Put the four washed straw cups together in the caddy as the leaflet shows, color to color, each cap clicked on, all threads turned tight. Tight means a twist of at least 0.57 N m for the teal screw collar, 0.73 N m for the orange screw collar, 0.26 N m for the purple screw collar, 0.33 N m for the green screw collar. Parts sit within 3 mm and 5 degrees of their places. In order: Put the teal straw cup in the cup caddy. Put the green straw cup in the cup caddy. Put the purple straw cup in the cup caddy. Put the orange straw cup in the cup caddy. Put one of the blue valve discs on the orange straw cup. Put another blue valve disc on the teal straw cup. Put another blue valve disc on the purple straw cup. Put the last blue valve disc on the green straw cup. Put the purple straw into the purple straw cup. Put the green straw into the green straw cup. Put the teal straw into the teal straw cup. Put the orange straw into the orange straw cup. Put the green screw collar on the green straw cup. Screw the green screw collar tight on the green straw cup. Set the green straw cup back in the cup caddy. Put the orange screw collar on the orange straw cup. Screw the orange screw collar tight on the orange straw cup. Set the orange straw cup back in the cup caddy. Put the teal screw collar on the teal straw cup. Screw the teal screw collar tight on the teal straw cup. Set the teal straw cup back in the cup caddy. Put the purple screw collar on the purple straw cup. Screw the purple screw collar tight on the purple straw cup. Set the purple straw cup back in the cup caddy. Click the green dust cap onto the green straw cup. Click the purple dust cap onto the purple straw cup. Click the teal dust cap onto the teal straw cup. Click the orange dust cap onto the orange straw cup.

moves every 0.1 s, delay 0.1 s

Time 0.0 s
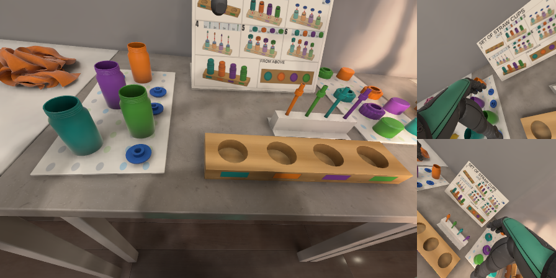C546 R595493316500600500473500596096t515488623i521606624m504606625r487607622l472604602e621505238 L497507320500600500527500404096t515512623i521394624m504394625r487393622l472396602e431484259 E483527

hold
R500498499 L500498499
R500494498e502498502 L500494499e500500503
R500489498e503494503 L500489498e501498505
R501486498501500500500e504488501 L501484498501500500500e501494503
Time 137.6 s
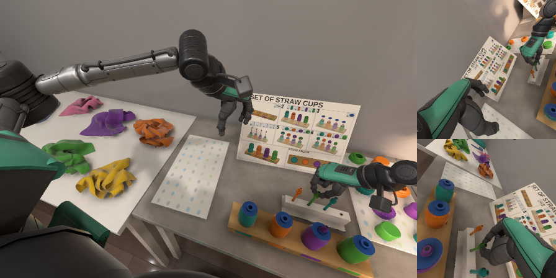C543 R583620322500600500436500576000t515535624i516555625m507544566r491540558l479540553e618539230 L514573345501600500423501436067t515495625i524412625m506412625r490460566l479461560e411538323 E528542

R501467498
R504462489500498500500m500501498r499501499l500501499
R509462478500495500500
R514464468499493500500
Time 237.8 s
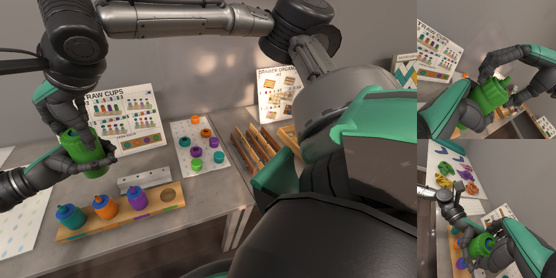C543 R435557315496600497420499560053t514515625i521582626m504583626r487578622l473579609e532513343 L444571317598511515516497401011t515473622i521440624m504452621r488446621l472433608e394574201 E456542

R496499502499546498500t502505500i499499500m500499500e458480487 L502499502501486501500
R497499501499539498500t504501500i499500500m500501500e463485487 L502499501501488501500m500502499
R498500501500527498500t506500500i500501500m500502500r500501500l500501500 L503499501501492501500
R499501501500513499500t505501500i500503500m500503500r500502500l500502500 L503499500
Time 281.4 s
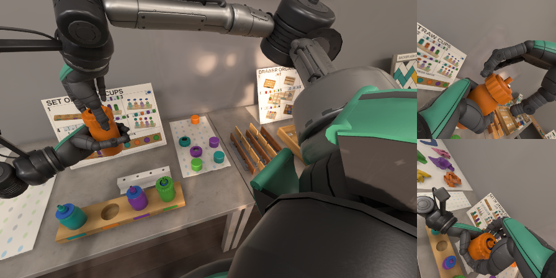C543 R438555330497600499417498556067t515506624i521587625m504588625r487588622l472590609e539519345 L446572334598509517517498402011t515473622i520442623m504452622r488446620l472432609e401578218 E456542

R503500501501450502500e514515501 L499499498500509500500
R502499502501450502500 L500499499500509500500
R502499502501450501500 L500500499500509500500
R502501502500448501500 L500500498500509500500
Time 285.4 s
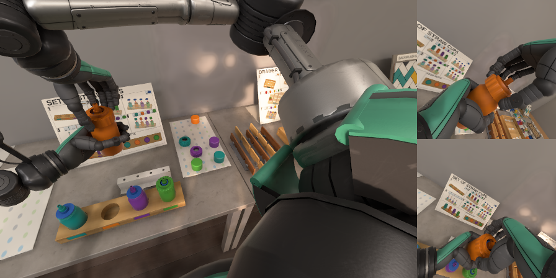C543 R436555331497600500479499598055t515513624i521581625m504584626r487579622l472578609e522511341 L445572335594509532532498405011t515473622i521442623m505451622r488446620l472434608e399578213 E456542

R503500498501458501500i500506500l500510500 L502499499500508500500
R503500498501451501500t500496500i500505500m500503500e543516507 L502500499500509500500i500510497
R503500499501449501500i500501500m500499500r501502499 L501500499500510500500
R503499499501448502500i500499500m500498500 L500500498500510500500
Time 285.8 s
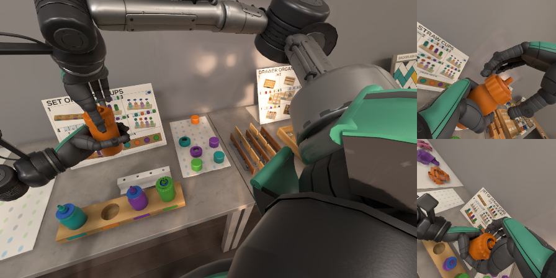C543 R437555330497600500422498562068t515506624i521589625m504590626r487588622l472589609e540518344 L446572334598509520520498402011t515473622i521442623m505451622r488446620l472434608e401579218 E456542

R503500500501448502500 L500499498500510500500
R503499501501449502500 L500499498499509500500
R503499502501449502500 L500499498499509500500
R502500502501449501500e487511503 L499500498500510500500
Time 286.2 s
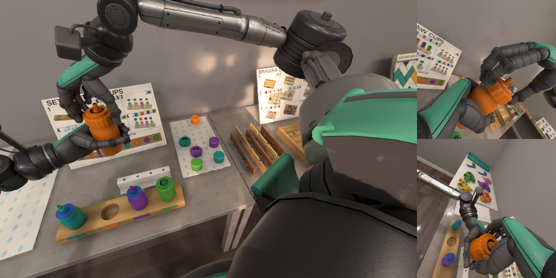C543 R439555330497600500400497499067t515506624i521588625m504588626r488588621l472589609e546524345 L446571333599509507507497400011t515473622i521442623m505451622r488446620l472434608e402578221 E456542

R502500502500449501500 L500500498500510500500
R501500502500449501500 L500499498500509500500
R501501503501449501500e458506501 L500500498500509500500i499510498m500502499l503502500
R500500502501448501500 L500500498500510500500
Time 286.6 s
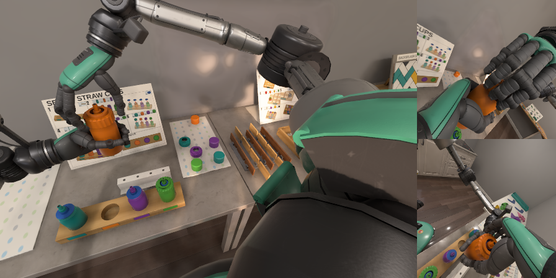C543 R440556331496600498436496423067t515506624i521587625m504588626r488588621l472589609e532530346 L446572331599509491491497400011t515473622i521442623m505451622r488446620l472434608e404576229 E456542

R500500502501448501500 L499499498500510500500
R500500502501451500500t500505500i500496500m500495500r500495500l500496500e452495489 L499499498500509500500i499513496r500502500l502502500
R500500502502459500500i500495500l500495500 L500499498500507500500
R500499501502470500500t500505500m500495500r500495500l500495500 L501499498500505500500
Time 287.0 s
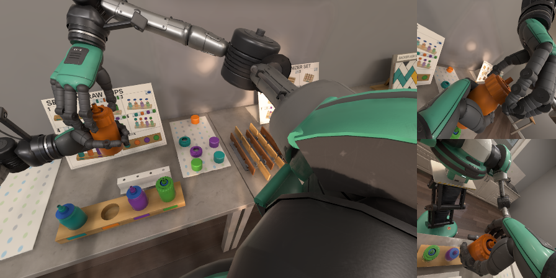C543 R440556332496600496505497400063t515508624i521585625m504586626r488586621l472587609e513529342 L446572330597508477477497403012t515473622i521440624m505452622r488445621l472433609e407573235 E456542

R500499500501484500500t500505500i500495500m500495500r500495500l500496500 L501499499500503501500i500512497r500504499l502502499
Rt500499500i500500499m500499500
Rt500506500i500497500m500498500r500495500l500496500
Rt501516498i500493499m500496498
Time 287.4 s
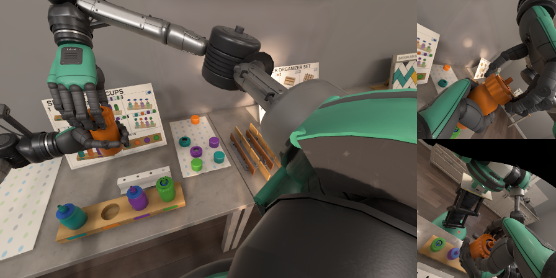C543 R440555333496600497526498403055t515512624i521581625m504582626r488581621l472582609e509529341 L446571330596509474474497404012t515473622i521440624m505452622r487445621l472433608e407572237 E456542

Rt501525496i500487499m500493498
Rt501520497i500490499
R500500499500505499500t501517497i499490499m500491499r500497500l500497500 L500500500500499500500
R501500498500518499500t500513498i499492499m500493499r500496500 L500500500500497500500
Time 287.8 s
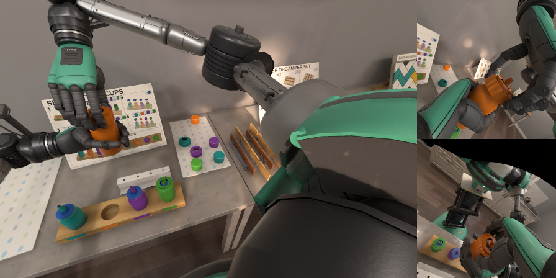C543 R440556333497600497524498403050t515516624i521579625m504582625r488578621l472579609e509529341 L446571330596509474474497403012t515473622i522440624m505452622r487445621l472433608e407572236 E456542

R501500498499532500500t500509499i499494500m500494500e531502511 L501500501500494500500e494503489
R501499498499543500500t500507499i500496500m501495500r500499500 L501499502500492500500
R501499497499549499500t500506500i500497500 L501499502500491500500
R501499497498551499500t500504500i500498500m500496500 L501500501500490500500
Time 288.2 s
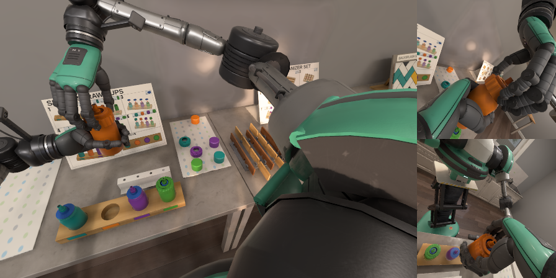C543 R440556332497600498483497402051t515514624i521579625m504582626r488576622l472577609e520530345 L446572331598509481481497402012t515473622i522440624m505452622r487445621l472433608e405573233 E456542

R500499497498552500500t501503500i500499500m500497500r500501500e548494502 L500500500500490500500
R499500497499552500500 L500499500500490501500t501475493i499511496r501505498
R498500498499552499500t502503500i499500500 L500499501500490501500
R498500498499551499500 L500500501500490500500
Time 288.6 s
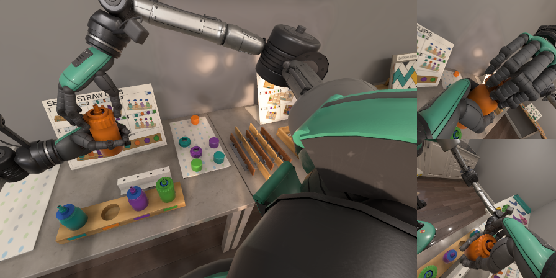C543 R439556331496600498414496449052t515514625i522579625m504582626r488577622l472577609e543528346 L446572332600509497497497400011t515473622i521441624m505452622r487445621l472433608e403577225 E456542

R497500498499550500500i499499500 L499499502500490500500
R497500499499550500500t501505499i500498500m500496499e503482496 L498499502501490500500
R497500499499551499500 L499499501501490500500
R497500500499551498500r500499500 L498499501500490500500
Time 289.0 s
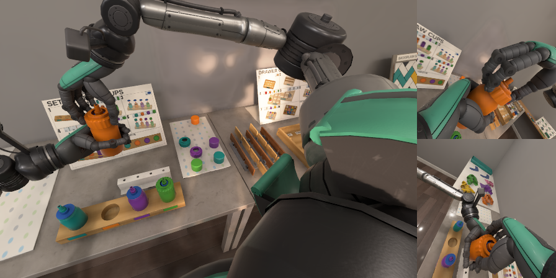C543 R438556330496600499403496522052t515514624i521579625m504582626r488577622l472577609e545520345 L446572334599509512512498401011t515473622i521441623m505452622r488446621l472433608e401579219 E456542

R496499501499552499500 L498498501500491500500
R497500501499552499500e459478494 L498500502500491500500
R498500501500550498500t500502500m500497500r500499500 L498500502500491500500
R498500501500543498500t500501500i500499500m500499500r500499500 L498500501500492500500
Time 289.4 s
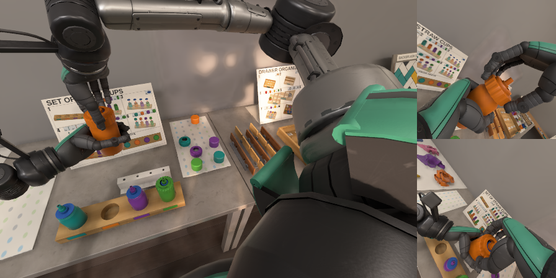C543 R437556331496600499446499584051t515515624i521580626m504583626r488578622l472577609e529512343 L446572335596509525526498403011t515473622i521442623m505452622r488446621l472433608e400578215 E456542

R499500501500532498500t500499500i500501500m500501500r500501500l500501500 L499500501500494500500
R501500500500517499500t500498500i500502500r500502500l500502500 L500500501499497500500
R501500500501501499500t500497500i500502500m500502500r500502500l500503500e498496498
R502500499501484500500t500497500i500502500m500502500r500502500l500503500e514499502 L501500501499503500500
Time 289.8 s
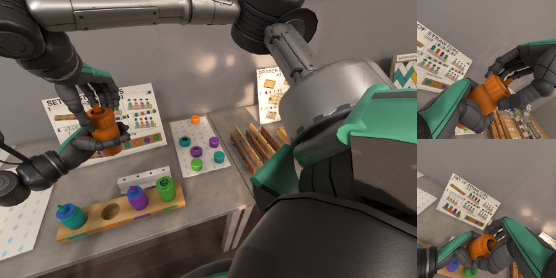C543 R436556331497600500481500598055t515513624i521582626m504585626r487580622l472578609e522510341 L445572335594510532533498406011t515473622i521442623m505452622r488446621l472433608e399578213 E456542

R502499498501470500500t500493500i500506500m500506500r500508500l501506500 L501500499500506500500
R503499498501459501500i499506499m500505499l501508500 L502499498500508500500
R503500498501452501500i499504499m500503499 L501499498500509500500e502498509
R504500499501449501500i500501500m500498499 L501499499500510500500
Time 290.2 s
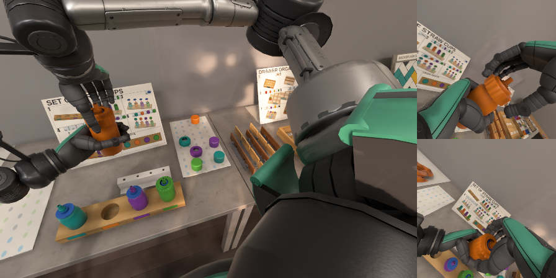C543 R437556330497600500436498577067t515507624i521588625m504590625r487587622l473586609e536515344 L446571334597509524524498403011t515473622i521442623m505452622r488446621l472433608e400578216 E456542

R504499500501449501500m500497500l500501500 L500500499499510500500t503474493i500509498
R503500501501450502500l500501500e524516501 L500500498499509500500
R502500501501451502500i500499500l500502500 L500499498500509500500
R502499501501451502500 L500499498500509500500
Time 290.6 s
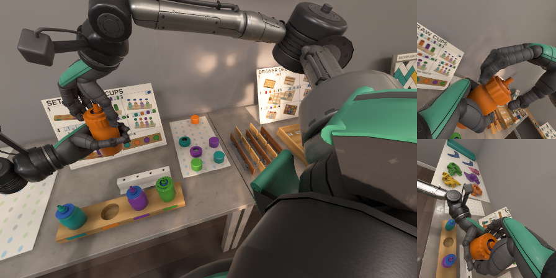C543 R438556330497600499401497512067t515506624i521588625m504588625r487588622l473588609e546523345 L446572333599509510510497401012t516473622i522441624m505452622r488446621l472433608e402577221 E456542

R503499502501451501500 L500500498500509500500
R503500502501450501500 L500500498500509500500
R502501502500449501500 L499500498500510500500
R501501503501449501500e460506501 L500500498500510500500
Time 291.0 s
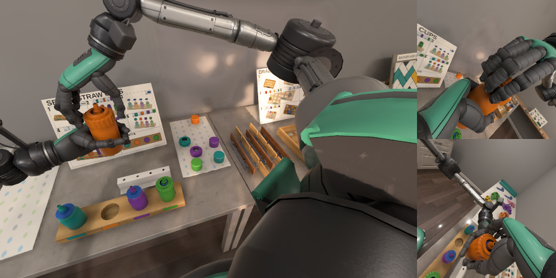C543 R440556331496600499419496441067t515506624i521587625m504587625r487588622l473590609e538529346 L446571332599509496496497400012t516473623i522441624m505452622r488446621l472433608e403576227 E456542

R500500503501449501500 L500499498499509500500
R500499502501449500500 L500499498499509500500
R500501501502450500500t500504500i500497500m500497500r500498500l500499500e449497491 L500500498500510500500
R499500501502456500500t500506500i500494500m500495500r500495500l500496500 L499499498500508500500
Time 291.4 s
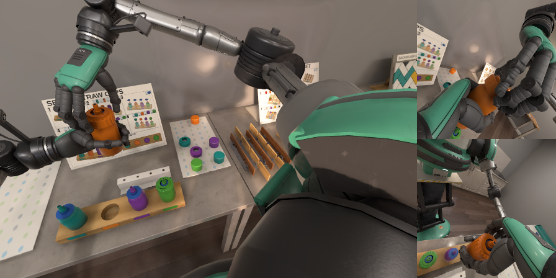C543 R440556332496600497474496404067t515506624i521587625m504587625r487588622l473590609e523530345 L446572331598509483483496401012t516473623i522441624m505452622r488446621l472433608e405574232 E456542

R500499502501465500500t500506500 L500500498500506501500
R500499501501480500500t500505500i500495500m500495500r500495500l500496500 L501499499500504501500
R501500500501493499500i500498500m500499500r500496500l500496500 Lt501474492
Rt501513499i500493500m500497500r500494500l500494500 L501499500500500500500
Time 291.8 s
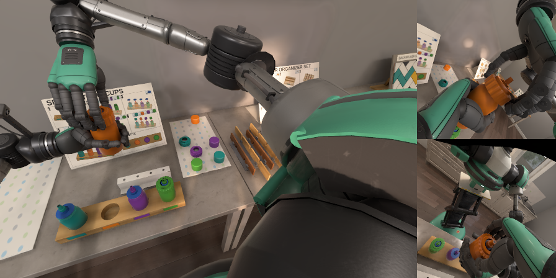C543 R440556332496600496524497403055t515512624i521581625m504583625r487583622l473585609e510529341 L446571330596509474474496404012t516473623i522441624m505452622r488446621l472433608e407571236 E456542

Rt501524497i500489499m500494499
Rt501524496i499488499m500493499
Rt501521496m500491498l500499500
R500500499500502500500t500516498i499491499m500493499r500497500l500497500
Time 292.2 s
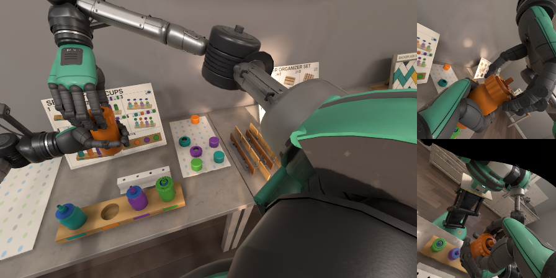C543 R440556333497600497525498403050t516516624i521579625m504582625r488577622l473579609e509528341 L446571330596509474474496404012t516473622i522441624m505452622r488446621l472433608e407571236 E456542

R500500498500514500500t500512498i500493499m500494499e513499506 L500500500500497500500
R501500498500528500500t500509499i500495499m500495499 L501500501500495500500
R502499497499540500500t500507500i500496500m500496500 L501499502500493500500
R502500497498547499500t500506500i500498500m500497500 L501500502500491501500
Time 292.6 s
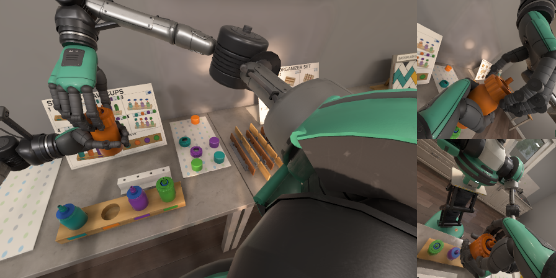C543 R440556332497600498504498400051t515514624i521579625m504582625r487576622l473576609e515529343 L446572330597509477478497403012t516473622i522441624m505452622r488446621l472433608e406573235 E456542

R500499497498551499500t501505500 L501499501500490501500
R499499497499552499500i500499500r500500499 L500499501500490500500
R499500497499552500500t502505500 L500499501500490500500
R498500497499551500500i499499500e539484497 L500499501500491500500
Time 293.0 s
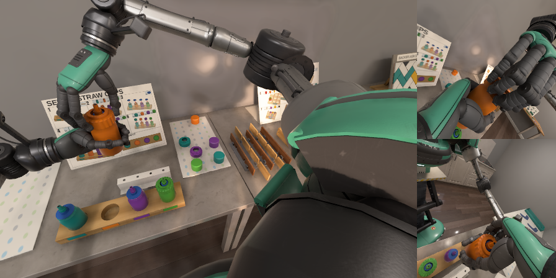C543 R439556331497600498429496430052t514513625i522578625m504582625r487576622l473576609e538530346 L446572332599509493493497400012t516473622i522441624m505452622r488446621l472433608e404576227 E456542

R498499498499550500500m500498500r500501500 L500499501500491500500
R498499498499550499500m500497500 L499499501500490500500e493502486
R497500498499549499500 L499499501500490501500
R497500499499549499500 L498500501501491501500
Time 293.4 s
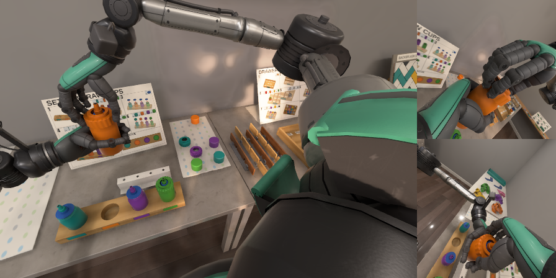C543 R438556330496600499400496498052t515514625i521579626m504582626r487577621l473576609e546522345 L446571333599509507507497400012t516473622i522440624m505452622r488446621l472433608e401577221 E456542

R497500500499550499500t501503500i500499500m500497500e484479497 L498499502501491500500
R496500501499551499500t501502500 L499499502500490500500
R497500501499552499500i500500499m500497500r501500500 L499499502500490500500
R497501501499552498500t501501500i499500500m500498500r501500500e456478492 L498500501500491500500
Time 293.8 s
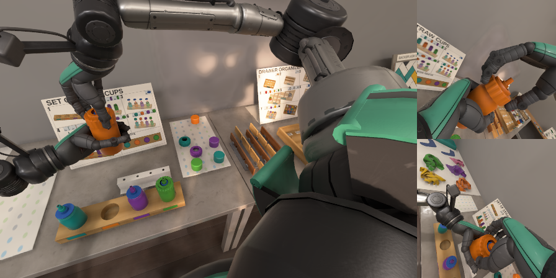C543 R437556330496600498419498559051t515514625i521579626m504583626r487578622l473576609e540516344 L446571334598510519519498402012t515473622i522441624m505452622r488446621l472433608e400578217 E456542

R498501502500546498500t500501500i499500500m500499500r500499500 L498500501500491500500
R499500502500538498500t499499500i500500501m500500499r499499500 L498499502500493500500
R501500501500524498500t499498500i500501500m500501500r499500500l500501500 L499500501499496500500
R501500500501508499500t500497500i500501500m500501500r500501500l500503500 L499500501
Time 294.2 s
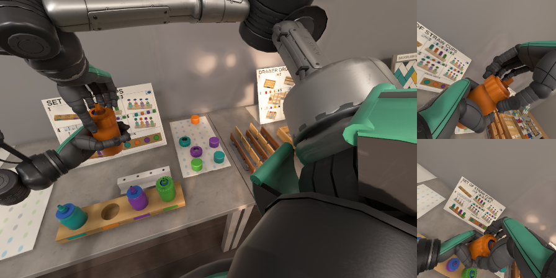C543 R436556331496600499478500597053t515515625i521580626m504584626r487580622l473576609e522509340 L446571335594510532532499405012t515473622i522441624m505452622r488446621l473433608e399577213 E456542

R502500499501491500500t500497500i500502500m500502500r500502500l500504500 L500500501499502500500
R503499499501475500500t500494500i500504500m500504500r500504500l500506500 L501500500500505500500
R503499498501462500500t500493500i500506500m500506500r500508500l501508500e534510508 L502500499500507499500t501475493r501505498
R503500498501454500500i500505500m500504500r500506500 L501500499499509500500
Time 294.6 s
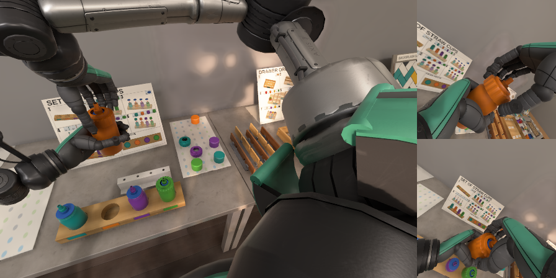C543 R437556331497600500457499590061t515510625i521584626m504588626r487583622l473582609e530512343 L445571335595510528529498404012t516473622i522441624m505452622r488446621l473433608e400578215 E456542

R503499499502450501500t500498499i500503499m500500499 L501500498499510500500
R503499500501449502500m500497499l500501500e537519504 L501498498500510500500
R503500500501449502500i500499500l499501500 L500500498500510500500
R503499501501450502500l499501500 L500499498500509500500
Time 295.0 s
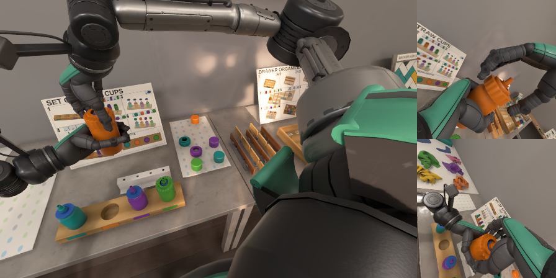C543 R438556330497600499407497537067t515507624i521588625m504589625r487588622l473587609e545520344 L446571334599510514514498401012t515473622i522441624m505452622r488446620l473433608e402578220 E456542

R503500501501451501500l499502500 L500500498500509500500
R503500502501451501500 L500500498500509500500
R502500503501451501500 L500499498499509500500
R502500503501450501500e474509503 L499499499499509500500
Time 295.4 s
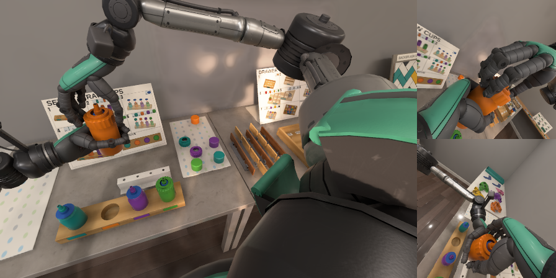C543 R439556330496600499404496473066t515506624i521587625m504588625r487588622l472590609e545525345 L446572332600509502502497400012t515473622i522441624m505452622r488446620l473433608e403577223 E456542

R501500502501449501500 L500499499500510500500
R501500502501448501500 L500500498500510500500
R500500502501448501500e453501495 L500499497500509500500
R500500502501449501500t500502500l500501500 L500500498500509500500
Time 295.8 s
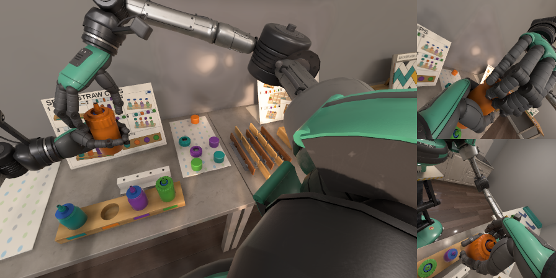C543 R440556331496600497458496409066t515506624i521587625m504588625r487588622l472590609e526529345 L446571331599509486486497401012t515473622i522441624m505452622r488446620l473433608e405574231 E456542

R500500502502453501500t500506500i500495500m500495500r501495500l500496500 L500500498500509500500
R499500502502460500500l500496500 L500499498500507500500
R500500501502474499500t500506500m500495500l500498500 L500499499500505500500
R500500500501489499500i500496500m500495500r500495500l500502499
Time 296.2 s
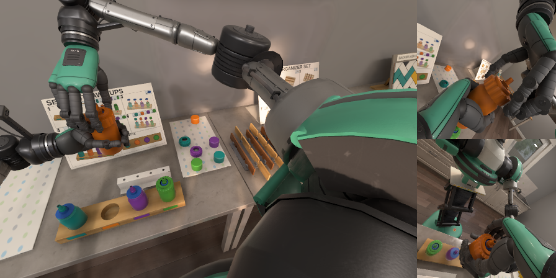C543 R440556332496600496516497401058t515511624i521583626m504584625r488584622l473584611e512529342 L446571330597508475476497403012t515473622i522441624m505452622r488446620l473433608e407572235 E456542

Rt500504500i500498500m500499500r500495500l499499498
Rt501514499i500493500m500498500l499497498
Rt501523496i500490498m500496499
Rm500494499
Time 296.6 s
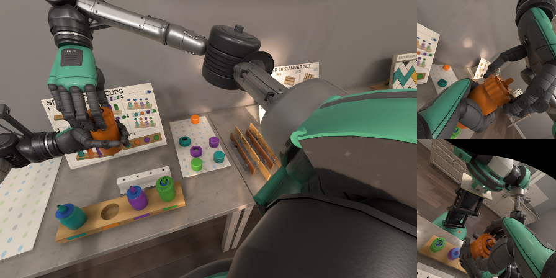C543 R439556333497600497525497403052t516514624i521580626m504582625r488579622l473581610e509528341 L446571330596508473474497404012t515473622i522441624m505452622r488446620l473433608e407572237 E456542

Rt500520497i499489499m500492499r500497500l500498500
R500499498500509500500t500515498i499491499m500494499l500497500e509498504 L500500500500498501500
R501499498500522500500t500512499i499493500m500495500 L500500501500496501500
R502499498499535499500t500509499i500495500m500496500l500499500e535501512 L501499501500494500500
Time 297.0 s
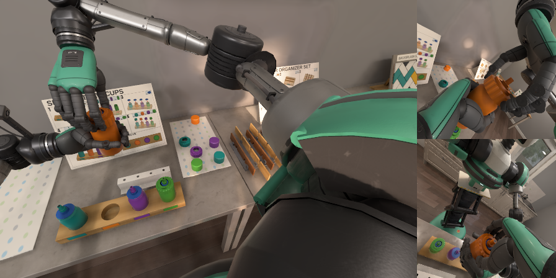C543 R440557332497600498510498401051t515515624i521579625m504582625r488576622l472577609e513529343 L446572330597509476477497403012t515473622i522441624m505452622r488446620l473433608e407573235 E456542

R502501497498545499500t500507500i500497500m500497500 L502500501499492500500
R501499497499550499500t501505500i500498500 L502499502499490500500
R500499497499552499500t501504500m500498500e550497505 L500499502500490501500e491505484
R499499496499552500500i499499500 L500499501500490501500
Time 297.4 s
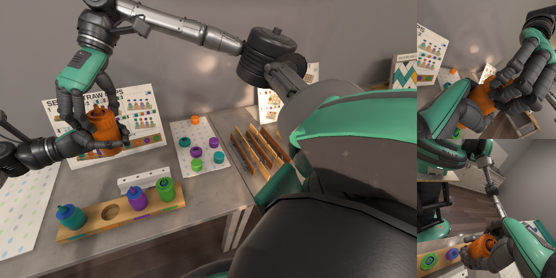C543 R440557331497600498442497419052t514513625i521579626m504581625r488576622l472577609e532529346 L446572331599509490490497401012t515473622i522441624m505452622r488446620l473433608e404575229 E456542

R498499496499551500500 L500499501500490500500
R498499497499551500500e531486496 L500499501500491500500
R498500498499550500500 L499500501500491500500
R498500499499549499500 L499500501500491500500
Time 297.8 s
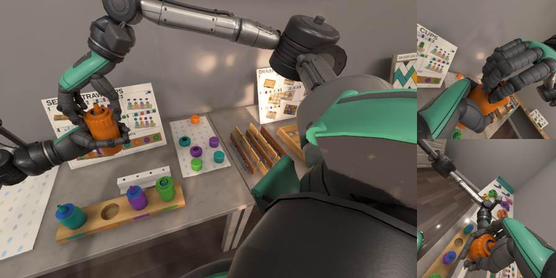C543 R439556330496600499404496472052t514513625i521579626m504582625r488576622l472577609e544525346 L446571333600509502502497400012t515473622i522441624m505452622r488446620l473433608e403577224 E456542

R497500499499549499500t502505499m500497499 L499500501500491501500
R496500499499550499500 L499499502500490501500
R496499500499551499500i500498500e476479497 L498499502500490500500
R496499501499551499500t502506500r500498499e466476495 L498499502500490500500
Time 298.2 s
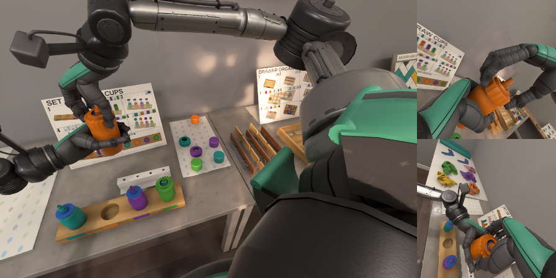C543 R437556330496600498415498553052t514514624i521579626m504582625r488578622l472577609e542516344 L446571334598510518518498402012t515473622i522441624m505452622r488446620l473433608e401578218 E456542

R497500501500552498500i500497500m501496500e458477493 L499500502500491500500
R498500502500549498500t501503500i500499500m500497500r500498500 L499500501500491500500t503474493m500503499r500504498
R498500502500541498500t499499500i500501500m500499500r500499500 L498500501500492500500
R499499501500530498500t499498500m499501500r500500501l500501500 L498500502500495500500
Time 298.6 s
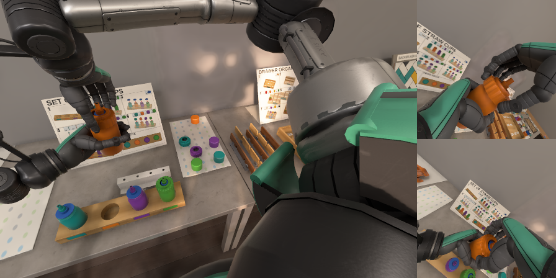C543 R436557331496600499463500593050t516516624i521579626m504583625r487579622l472577609e529510342 L446571335595510530530498405012t515474623i522441624m505452622r488446620l473433608e400578214 E456542

R501499500501515499500t499497500i500502500m500502500r500501500l500502500
R502499500501498499500t499496500i500503500m500502500r500501500l500503500e501497499 L500500501499501500500
R503499499501481499500t500496500i500503500m500502500r500501499l500504500e517501504 L501500500499503500500
R503499499501467500500t500493500i500506500m500505500r500508499l500509500 L501499499499506499500
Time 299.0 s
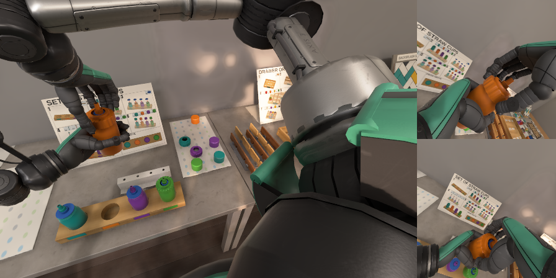C543 R436557331497600499474500597057t515512624i521583626m504586626r487581622l472579609e522508340 L445571335594510532532499405012t516474623i522441624m505452622r488446620l473433608e399578213 E456542

R503500498501457501500i500505500l501507500 L502500498499509499500
R503500499502451501500i500503500r500505500e542518508 L501500498499510500500
R503499499502449501500m500499500 L501499499500510500500m500502498r500502499l501501500
R503499499501449502500m500497500 L500499499500510500500
